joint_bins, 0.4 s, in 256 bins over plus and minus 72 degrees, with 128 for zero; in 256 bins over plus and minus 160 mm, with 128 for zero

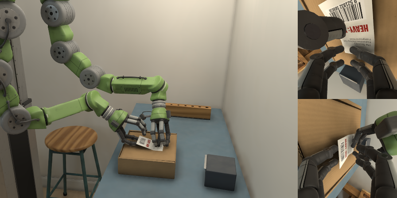R joints -49 -18 20 94 -25 -71 78, 477 26 115, 82 1 -57, 57 1 82, 39, tips 18 -28 146, 18 28 147, -18 28 146, -18 -31 147. L joints -6 6 31 56 62 -97 -70, 571 9 98, 15 -56 -82, 29 82 -50, 11, tips 18 12 145, 18 -15 147, -18 -15 147, -18 15 147. Torso joints 810. Base. Camera 640 -1011 670, -12 93 -35, 99 13 3

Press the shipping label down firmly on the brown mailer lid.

128 129 128 127 128 128 128 80 128 128 128 128 128 128 128 128 128 128 129 128 128 128 128 128 128 128 128 85 128 128 128 128 128 128 128 128 128 128 128 128 128 128 128 128
